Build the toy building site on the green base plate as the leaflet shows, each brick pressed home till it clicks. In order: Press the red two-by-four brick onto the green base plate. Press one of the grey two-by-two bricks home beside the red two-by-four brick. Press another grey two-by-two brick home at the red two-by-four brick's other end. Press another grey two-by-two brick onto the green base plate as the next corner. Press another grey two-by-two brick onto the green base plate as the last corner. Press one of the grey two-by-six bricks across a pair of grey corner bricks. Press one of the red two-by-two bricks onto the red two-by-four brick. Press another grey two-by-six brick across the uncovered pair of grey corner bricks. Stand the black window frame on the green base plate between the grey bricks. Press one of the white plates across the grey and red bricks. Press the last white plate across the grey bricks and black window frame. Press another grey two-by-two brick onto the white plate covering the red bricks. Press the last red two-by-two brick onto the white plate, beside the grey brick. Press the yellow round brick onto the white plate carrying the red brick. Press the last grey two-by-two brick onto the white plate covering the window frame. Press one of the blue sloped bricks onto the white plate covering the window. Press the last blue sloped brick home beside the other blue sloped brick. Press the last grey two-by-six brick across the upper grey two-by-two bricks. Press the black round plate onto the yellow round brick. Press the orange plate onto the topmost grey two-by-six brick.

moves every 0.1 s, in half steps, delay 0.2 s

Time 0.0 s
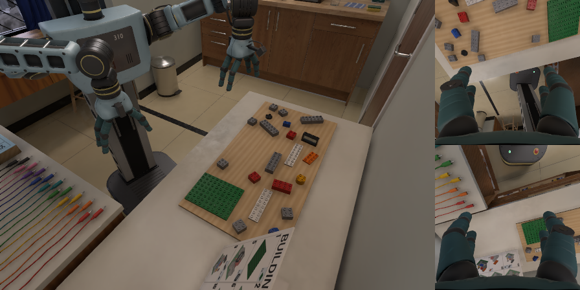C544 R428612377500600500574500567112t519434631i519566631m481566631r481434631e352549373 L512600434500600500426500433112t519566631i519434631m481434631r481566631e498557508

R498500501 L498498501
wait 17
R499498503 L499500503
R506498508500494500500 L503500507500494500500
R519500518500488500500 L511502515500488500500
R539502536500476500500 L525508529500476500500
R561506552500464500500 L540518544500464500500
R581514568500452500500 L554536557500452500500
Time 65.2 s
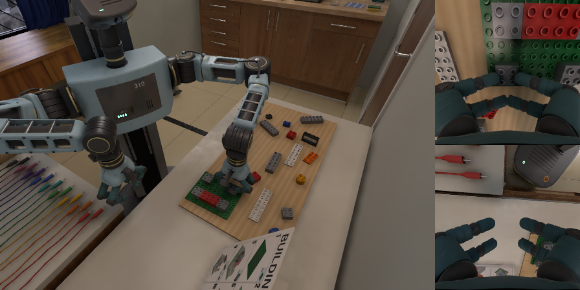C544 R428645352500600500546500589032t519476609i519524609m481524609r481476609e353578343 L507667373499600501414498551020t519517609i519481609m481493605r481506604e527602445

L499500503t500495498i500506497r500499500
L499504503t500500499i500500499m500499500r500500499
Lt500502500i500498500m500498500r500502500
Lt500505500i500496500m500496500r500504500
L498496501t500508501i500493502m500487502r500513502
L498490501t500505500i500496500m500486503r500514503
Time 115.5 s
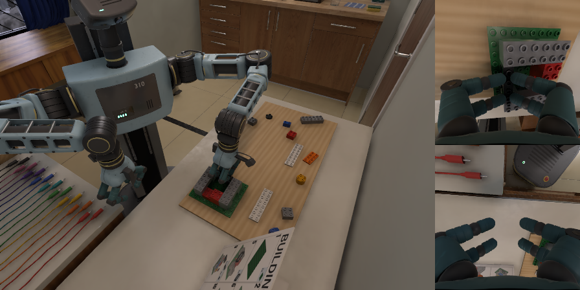C544 R428645352500600500546500589032t519476609i519524609m481524609r481476609e353578343 L498659377491599495448491415005t519511610i519490607m481490608r481511611e529598452

L499506503e499496498
L499510503
L498512501
L498514501
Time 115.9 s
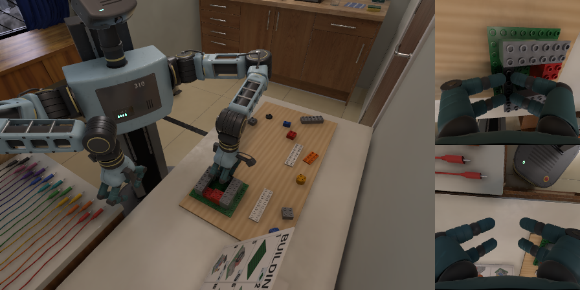C544 R428645352500600500546500589032t519476609i519524609m481524609r481476609e353578343 L498659377491599496448491415005t519511610i519490607m481490608r481511611e529598452

L498516501
L498518501
hold
hold
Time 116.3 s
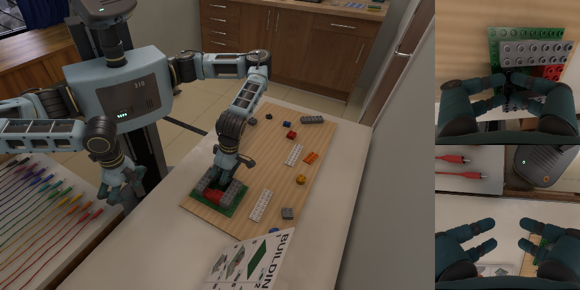C544 R428645352500600500546500589032t519476609i519524609m481524609r481476609e353578343 L498662377491599495449491415005t519511610i519490607m481490608r481511611e529598451

L498496501
L498490501
L500482500
L499480503m500509493
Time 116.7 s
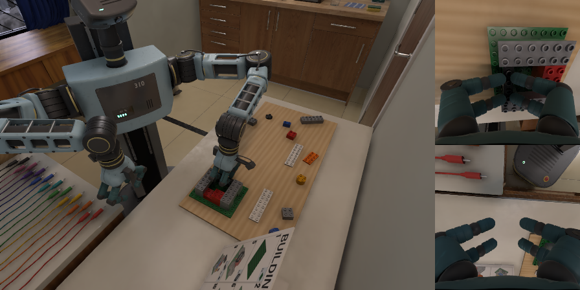C544 R428645352500600500546500589032t519476609i519524609m481524609r481476609e353578343 L498662377491599495449491415005t519511610i519490607m481490608r481511611e529599451

L499480503
L499484503
hold
hold
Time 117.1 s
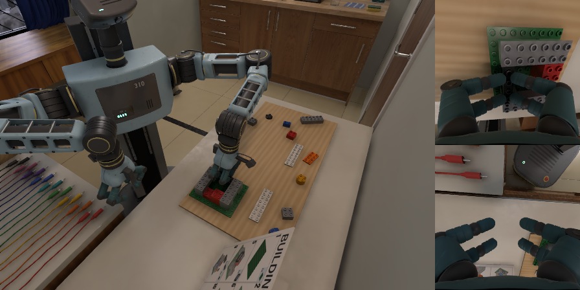C544 R428645352500600500546500589032t519476609i519524609m481524609r481476609e353578343 L498660377491599495448491415005t519512610i519490607m481490608r481511611e529598452

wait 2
L498500501t500493496i500507496m500507496r500491494
L498504501t500498499i500502499m500502499r500497498
Lt500501500i500499500m500499500r500501500
Lt500504500i500497500m500497500r500504500
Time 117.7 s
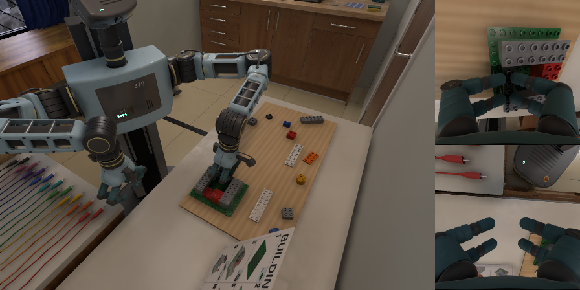C544 R428645352500600500546500589032t519476609i519524609m481524609r481476609e353578343 L498659377491599496448491415005t519511610i519490607m481490608r481511611e529598451

L499498503t500506500i500494500m500494500r500506500
L499490503i500495501r500506499
L501482502t500505500i500493502m500493501r500506499
L502474499499500498500t500503499r500504499
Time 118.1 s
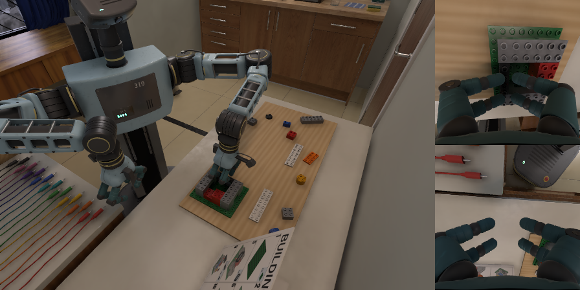C544 R428645352500600500546500589032t519476609i519524609m481524609r481476609e353578343 L498660377491599496448491415013t519516610i519487607m481487608r481515611e529598452

L515476489497500493500
L532480478495498487500r500501499
L559490460490498476500
L585496445487498464500m500499500
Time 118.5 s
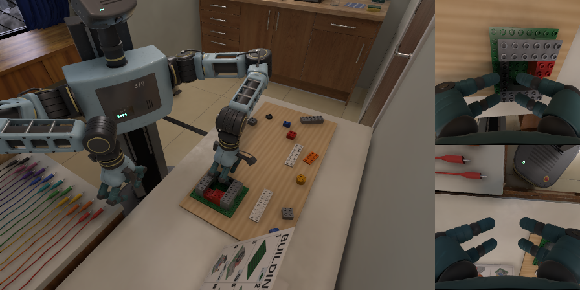C544 R428645352500600500546500589032t519476609i519524609m481524609r481476609e353578343 L499656376492600495448491415022t519519609i519481609m481481609r481520610e529596451

L607500429483498455500e488488466
L620504419481496449500e485488459
L620520419481496449500
L611534428482496451500
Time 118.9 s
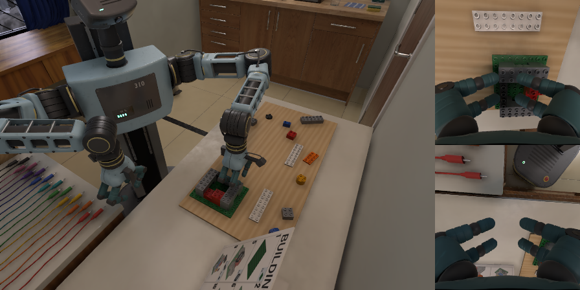C544 R428645352500600500546500589032t519476609i519524609m481524609r481476609e353578343 L512656368509599489448495415023t519520609i519481609m481481609r481520609e527595447

L587540444486498461500
L564538460488500470500
L536526476
L519514488
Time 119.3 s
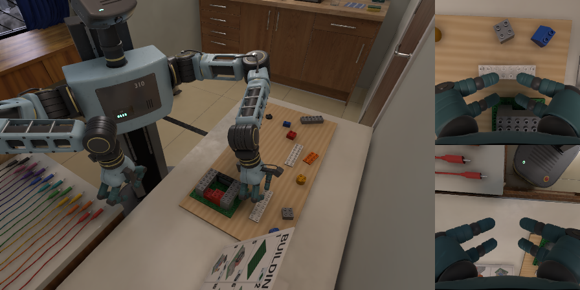C544 R428645352500600500546500589032t519476609i519524609m481524609r481476609e353578343 L528661357531593481449500414023t519520609i519481609m481480609r481520609e525596441

L507506497
hold
hold
hold
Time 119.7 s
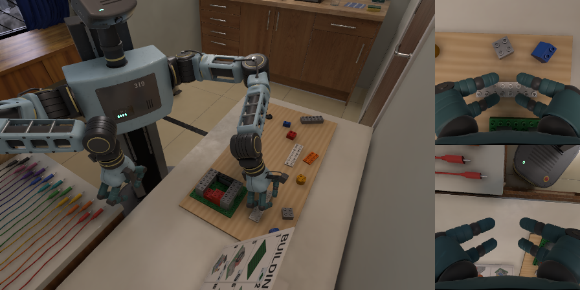C544 R428645352500600500546500589032t519476609i519524609m481524609r481476609e353578343 L532663354536591479449500414023t519520609i519481609m481480609r481520609e525597440

L503504501
L506510500500498500500t500499500i500501500m500501500r500499500
L506518500t500498499i500503499m500503499r500497499
L504526500t500497500i500503500m500503500r500497500
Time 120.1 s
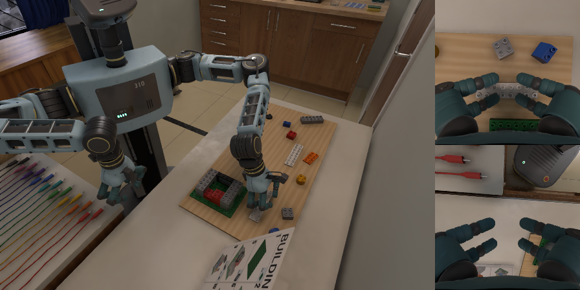C544 R428645352500600500546500589032t519476609i519524609m481524609r481476609e353578343 L532664354536591478449500414022t519519609i519481609m481480609r481520609e525598440

L500528500t500498499i500502499m500502499r500497499
L498526501499500498500t500500501i500500501m500500501r500500501
L498520501t500499499i500502499m500503499r500498499
L499514503t500500501i500499500m500500501r500500501
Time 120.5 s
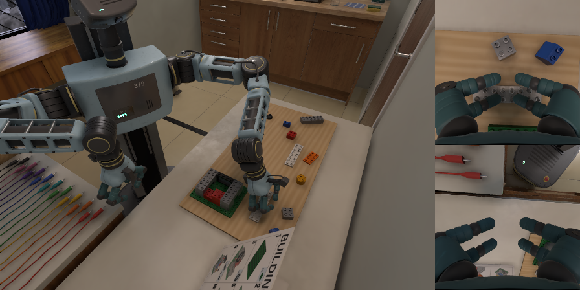C544 R428645352500600500546500589032t519476609i519524609m481524609r481476609e353578343 L533668354536591479449500414017t519517609i519483608m481483608r481517609e525599439

L500508506500498500500t500499500i500500501m500501500
L504502514500496500500i500500501
L511500526500492500500
L516500539500488500500
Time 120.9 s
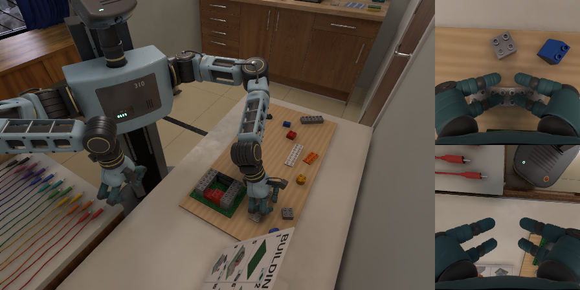C544 R428645352500600500546500589032t519476609i519524609m481524609r481476609e353578343 L533670355537591479450500413017t519516609i519483609m481484609r481517609e525600439

L525500555500482500500r500499500
L531500569500478500500r500498500
L534500577500474500500
L533500579500474500500
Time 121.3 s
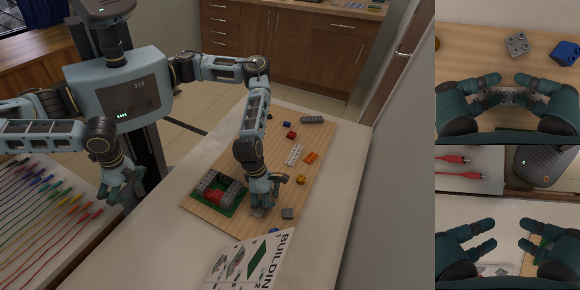C544 R428645352500600500546500589032t519476609i519524609m481524609r481476609e353578343 L536669361538591482457500410016t519516609i519484609m481484609r481517609e527600445

L531500574502476499500
L526500563502480499500r500499500
L520500548502484499500
L514500533500488500500
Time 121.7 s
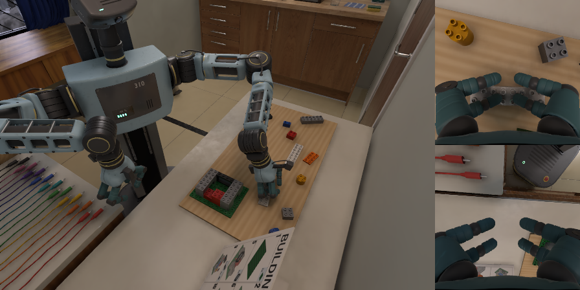C544 R428645352500600500546500589032t519476609i519524609m481524609r481476609e353578343 L541670372540591486469500405016t519516609i519484609m481484609r481516609e530600453

L508500518
L505500511
hold
hold
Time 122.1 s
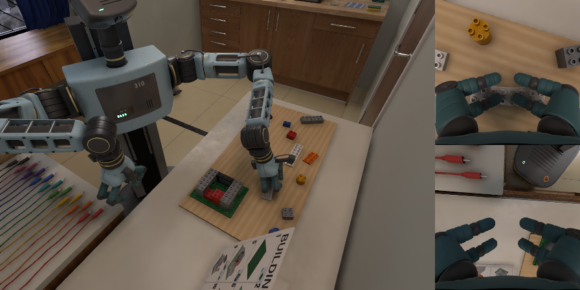C544 R428645352500600500546500589032t519476609i519524609m481524609r481476609e353578343 L543670376541591488473500404016t519516609i519484609m481484609r481516609e530600456

hold
L501496502
L499492503
L498486501
L498482501r500501500e498488494
L502484506502492504500r500501500
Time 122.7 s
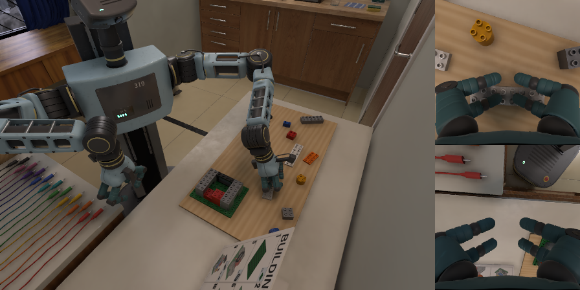C544 R428645352500600500546500589032t519476609i519524609m481524609r481476609e353578343 L543669377541591489474500404016t519516609i519484609m481484609r481515609e530600457

L506486510502482510500t500506500i500494500m500494500r500507500
L516486523504464520500t500508500i500492500m500492500r500508500
L524486536502446532500
L533484547501430543500
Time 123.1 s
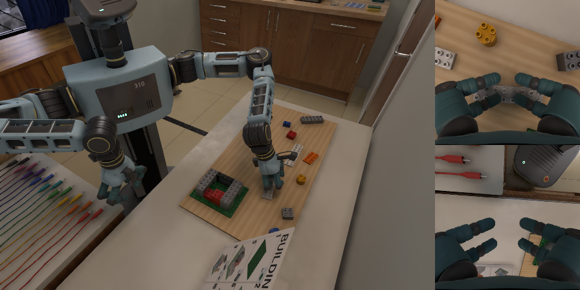C544 R428645352500600500546500589032t519476609i519524609m481524609r481476609e353578343 L544667378538592492481500402025t519521609i519480609m481480609r481520609e530599456

L538482555497418549500
L541484561492412553500
L542486565486408554500
L543490566478406551500
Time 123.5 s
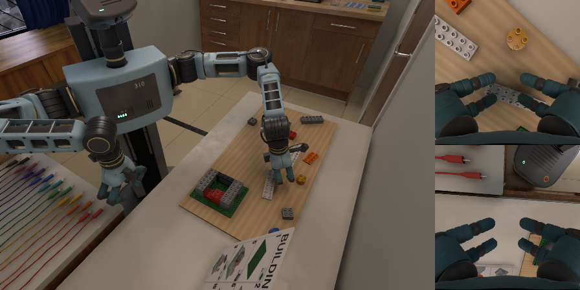C544 R428645352500600500546500589032t519476609i519524609m481524609r481476609e353578343 L549665385516599502519499402032t519524609i519476609m481476609r481524609e531600460

L541496567473408548500
L540502564470412543500
L536506559470420537500
L529506549472436527500
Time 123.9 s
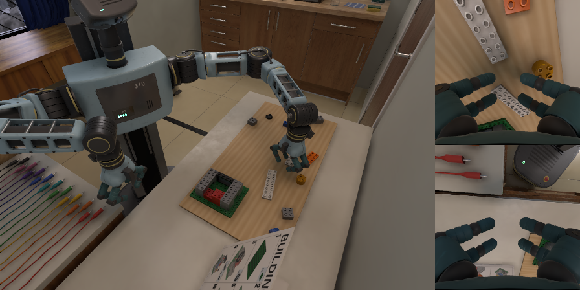C544 R428645352500600500546500589032t519476609i519524609m481524609r481476609e353578343 L555664395491599491563499422032t519524609i519476609m481476609r481524609e531603470

L519504535479452517500
L509502522487472510500
hold
L500500504
